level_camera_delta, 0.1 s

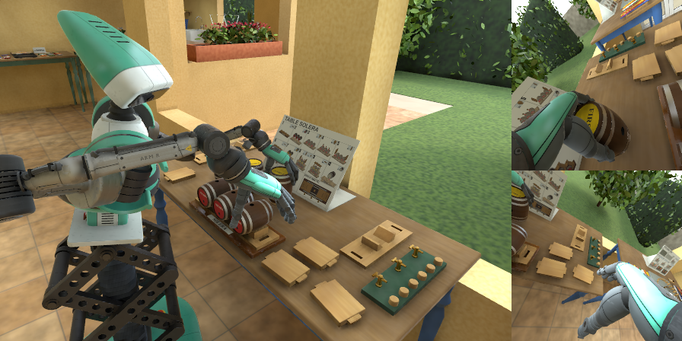R 17 406 592, 0 100 0, 94 0 34, 96, tips 15 -12 123, 21 106 124, 4 106 125, -13 107 122, -28 104 102. L 102 578 1090, 9 100 -3, -95 10 31, 89, tips 16 5 124, 21 -98 126, 4 -98 125, -13 -95 122, -27 -93 108. Base. Camera 712, 1 44 90, 100 -2 0

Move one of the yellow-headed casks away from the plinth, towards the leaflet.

R500500500 L500497500500500500485t502451497i499520502m500520498r500504500l500500500 B500500500
